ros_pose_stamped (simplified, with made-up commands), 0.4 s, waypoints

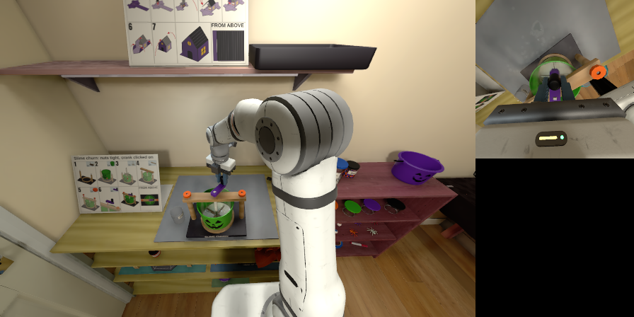R 497 192 233, 0 0 -100, -52 -85 0, 22. Base. Camera 10 146 728, 79 -3 -61, -4 -100 0
pose: {position: {x: 0.4967, y: 0.1920, z: 0.2331}, orientation: {x: 0.963, y: -0.270, z: 0.000, w: 0.001}}
gripper: {position: 0.0221}
base: {forward: 0.0000, left: 0.0000, turn_left: 0.000}

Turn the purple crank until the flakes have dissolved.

pose: {position: {x: 0.4509, y: 0.1690, z: 0.2335}, orientation: {x: 0.963, y: -0.270, z: 0.001, w: 0.003}}
gripper: {position: 0.0187}
base: {forward: 0.0001, left: 0.0000, turn_left: 0.000}
